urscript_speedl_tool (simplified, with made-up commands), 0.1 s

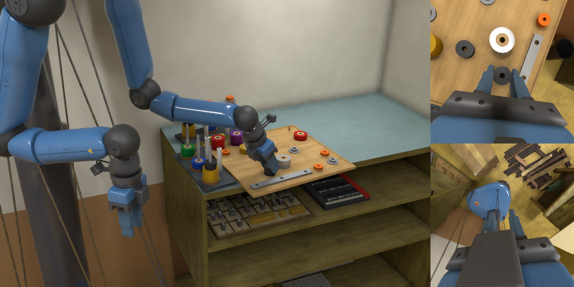R -203 684 915, 0 100 0, -35 0 -94, 30. L 168 770 1347, 39 88 29, 60 0 -80, 37. Base. Camera 808, -1 46 89, 100 1 0

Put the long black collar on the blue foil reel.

right: speedl(in_tool([0.000, 0.000, 0.000, 0.00, 0.00, 0.00]), a=5)
right: rq_move(173)
left: speedl(in_tool([0.034, -0.013, -0.084, 0.00, 0.00, 0.00]), a=5)
left: rq_move(176)
set_base([0.000, 0.000, 0.00])
